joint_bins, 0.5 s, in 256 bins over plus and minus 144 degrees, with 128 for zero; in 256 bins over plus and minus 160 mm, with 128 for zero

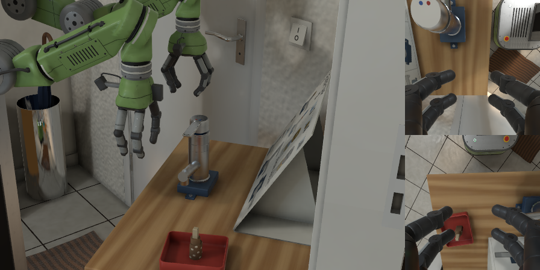R joints -7 -29 94 53 109 161 26, 452 -155 217, 0 0 -100, 0 100 0, 51, tips 18 -33 146, 18 34 147, -18 34 147, -18 -34 147. L joints -3 -31 96 52 71 -160 73, 450 176 221, 0 0 -100, -100 3 0, 46, tips 19 31 146, 18 -31 146, -18 -30 146, -18 31 146. Torso joints 761. Camera 890 -1191 777, -25 87 -43, 96 29 2

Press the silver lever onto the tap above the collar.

done
